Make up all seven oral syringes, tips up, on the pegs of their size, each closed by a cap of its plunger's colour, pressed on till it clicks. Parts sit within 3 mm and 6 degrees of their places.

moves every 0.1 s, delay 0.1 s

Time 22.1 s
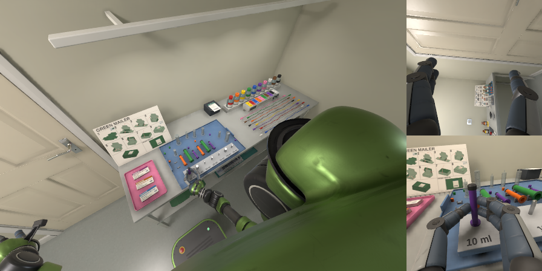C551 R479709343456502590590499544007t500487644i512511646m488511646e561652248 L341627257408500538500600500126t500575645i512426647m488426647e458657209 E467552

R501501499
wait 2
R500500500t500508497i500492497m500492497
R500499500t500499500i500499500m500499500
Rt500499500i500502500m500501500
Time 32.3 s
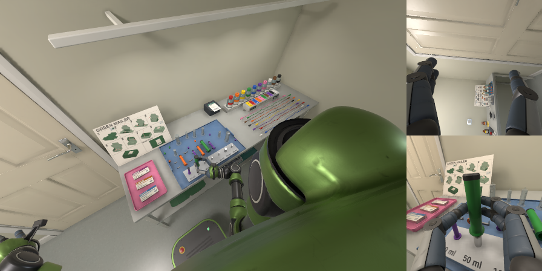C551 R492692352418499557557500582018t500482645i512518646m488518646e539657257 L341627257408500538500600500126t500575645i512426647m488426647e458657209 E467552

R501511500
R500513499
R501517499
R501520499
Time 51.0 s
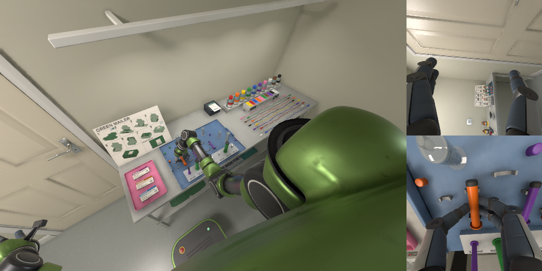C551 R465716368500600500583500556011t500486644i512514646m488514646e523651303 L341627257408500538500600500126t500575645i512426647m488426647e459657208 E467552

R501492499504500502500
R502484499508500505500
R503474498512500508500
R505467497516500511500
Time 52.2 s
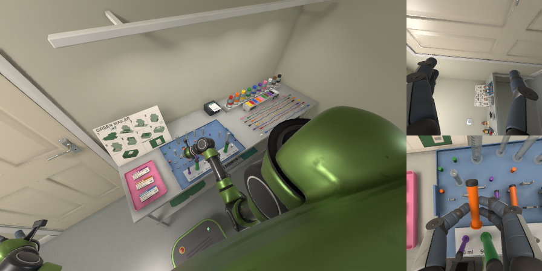C551 R475693368468582547583500556011t500486644i512514646m488514646e540658275 L341627257408500538500600500126t500575645i512426647m488426647e459657208 E467552

R537490498521500514500
R538494498521500514500
R539498499521501514500
R539500499522501514500
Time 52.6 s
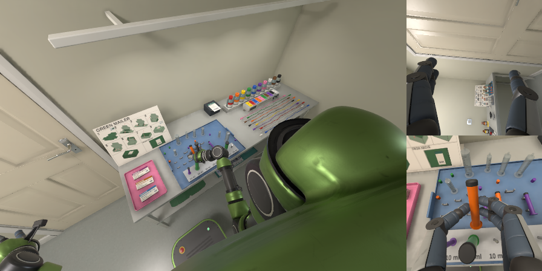C551 R486689368456563564583500556011t500486644i512514646m488514646e544657260 L341627257408500538500600500126t500575645i512426647m488426647e458657208 E467552

R539501499522501514500
R539502499522500514500
R539503500521500514500
R539504500521500514500
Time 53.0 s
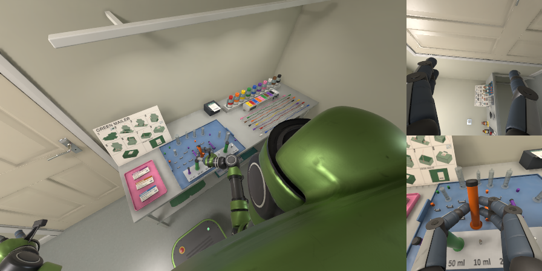C551 R499689368448538577583500556011t500486644i512514646m488514646e541655251 L341627257408500538500600500126t500575645i512426647m488426647e458657209 E467552

R538504500521500513500
R538506500520501513500
R536509500518501511500
R530510500514501509500
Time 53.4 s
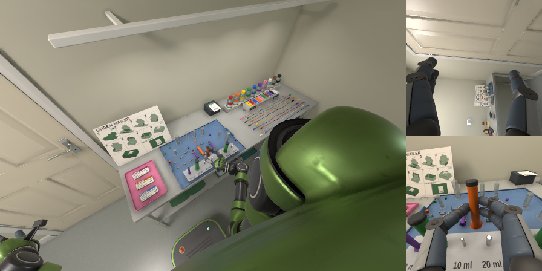C551 R512690368444512582583500556011t500486644i512514646m488514646e536656253 L341627257408500539500600500126t500575645i512426647m488426647e458657209 E467552

R519510500
R509507500
R502505499
R500503499
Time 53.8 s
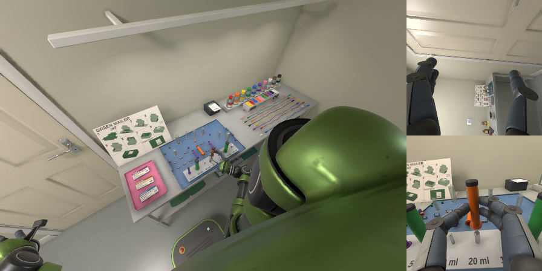C551 R518693369445500583583500555011t500486644i512514646m488514646e535657259 L341627257408500538500600500126t500575645i512426647m488426647e458657208 E467552

hold
hold
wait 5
R501503499
R501507499499500499500
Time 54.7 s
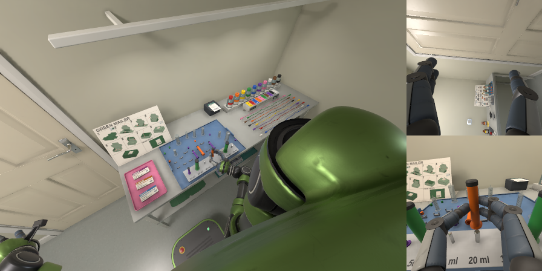C551 R518694369445500583583500555011t500486644i512514646m488514646e535657259 L341627257408500538500600500126t500575645i512426647m488426647e458657208 E467552

R501510499
R501511499
R501513499t500516493m500484493
R501515499
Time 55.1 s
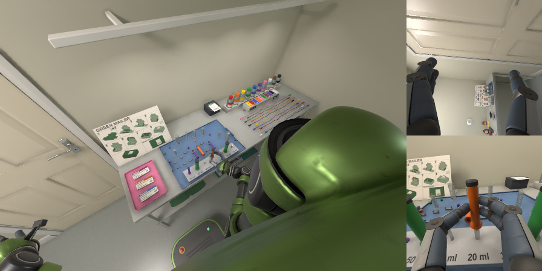C551 R518697369445501583583500555011t500486644i512514646m488514646e536657260 L341627257408500538500600500126t500575645i512426647m488426647e458657208 E467552

R501518499
R501520500
R500520500
R500518499
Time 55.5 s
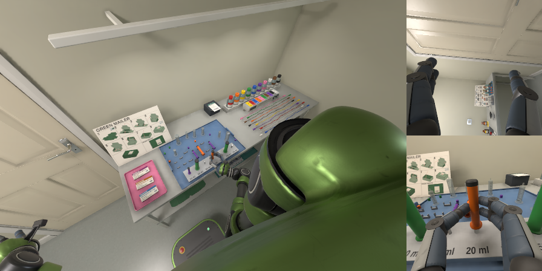C551 R518703369445501583583500555011t500486644i512514646m488514646e537657263 L341627257408500538500600500126t500575645i512426647m488426647e458657208 E467552

R500512499
hold
R501501499499500500500
hold
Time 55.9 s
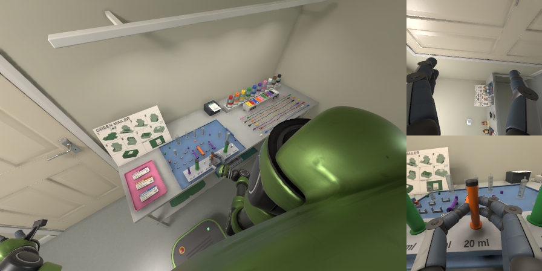C551 R518707369445501583583500555011t500486644i512514646m488514646e538658266 L341627257408500538500600500126t500575645i512426647m488426647e458657208 E467552

hold
hold
Rt500508497i500492497m500492497
R500499499t500501500i500499500m500499500
R500498499t500499500i500502500m500502500
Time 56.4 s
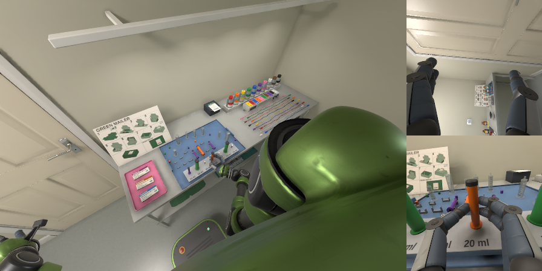C551 R518707369445502583583500555011t500485645i512514646m488514646e538658266 L341627257408500538500600500126t500575645i512426647m488426647e458657208 E467552

Rt500498500i500503500m500503500
R500497500498500498500t500497500i500504500m500503500
R499495501495500496500t500493500i500507500m500507500
R496494504491500493500
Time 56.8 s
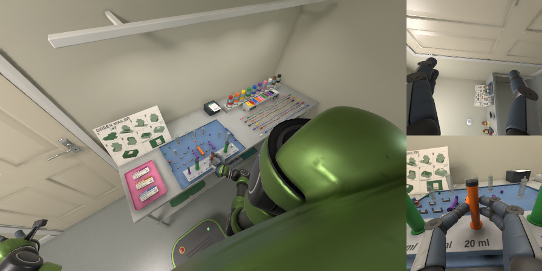C551 R518707368445503583583500555017t500483645i512517647m488517647e537657265 L341627257408500538500600500126t500575645i512426647m488426647e458657208 E467552

R493495507487500491500
R490496509483500489500
R489497510481500488500
R489496511480500487500
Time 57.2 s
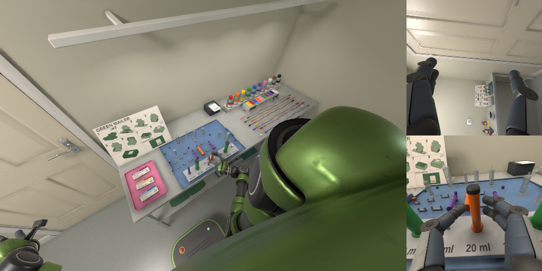C551 R516706371446519582583500556029t500477645i512523647m488523647e537657261 L341627257408500538500600500126t500575645i512426647m488426647e458657209 E467552

R489496511480500486500
R489497511479500486500t500499501
R488497511479501486500
R488497511479501486500
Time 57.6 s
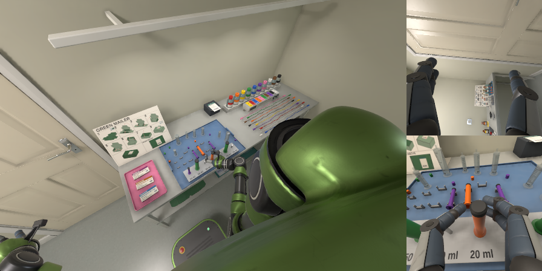C551 R512706374450545574583500556030t500476645i512523647m488523647e538657261 L341627257408500538500600500126t500575645i512426647m488426647e458657208 E467552

R488497511480500486500
R488497512480500487500
R488497512479500487500
R488497512479500486500
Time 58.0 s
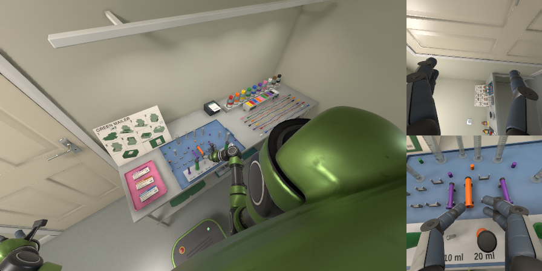C551 R508706378460568561583500556030t500475646i512523647m488523647e540658268 L341627257408500538500600500126t500575645i512426647m488426647e458657208 E467552

R488497512479500486500
R488498512480500486500
R488498512479500486500
R488498511479500486500
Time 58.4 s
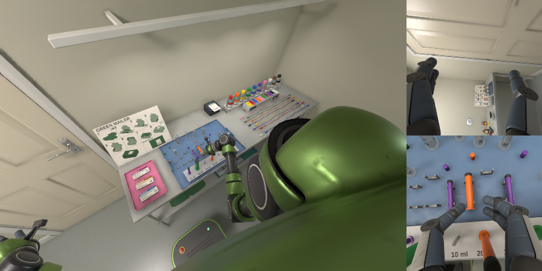C551 R504706382472586542583500556030t500475646i512523647m488523647e540658282 L341627257408500538500600500126t500575645i512426647m488426647e458657208 E467552

R488498512479500486500
R487499512480500487500
R487499512480500487500
R488500511482500488500
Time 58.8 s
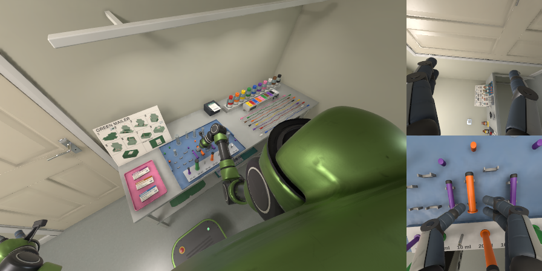C551 R500706385487597520583500556030t500475646i512523647m488523647e536654298 L341627257408500538500600500126t500575645i512426647m488426647e459657208 E467552

R489501511484500490500
R492504507490500493500
R496506503
R499506500
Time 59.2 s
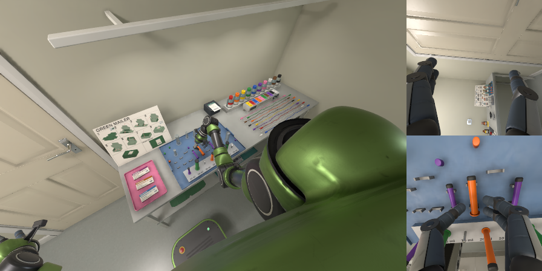C551 R497707388499600502583500556030t500475646i512523647m488523647e532648313 L341627257408500538500600500126t500575645i512426647m488426647e459657208 E467552

hold
R500501499
hold
R500500499
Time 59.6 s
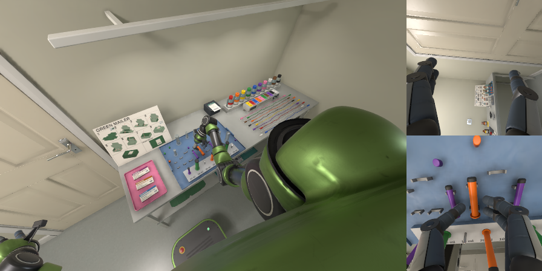C551 R496708389500600500583500556030t500475646i512523647m488523647e531648314 L341627257408500538500600500126t500575645i512426647m488426647e459657208 E467552

hold
hold
hold
R500501499t500504498i500497499m500497499
R500505499t500513495i500490497m500490497
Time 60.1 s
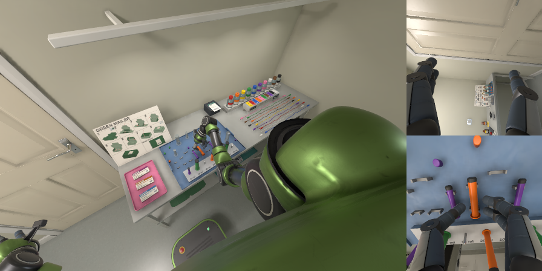C551 R496708388500600500583500556030t500476646i512523647m488523647e531648314 L341627257408500538500600500126t500575645i512426647m488426647e459657208 E467552

R500510499t500506498i500496499m500496499
R500514500t500513496i500490497m500490497
R500516500t500494503i500503502m500503502
R500516499
